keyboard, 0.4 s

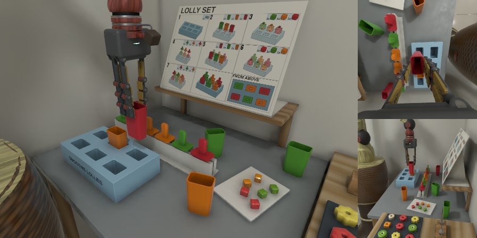R -110 194 499, 1 100 1, -64 1 -77, 35. Camera 394, 0 42 91, 100 -1 0

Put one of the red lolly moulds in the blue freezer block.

> a2 f33 s7 x2
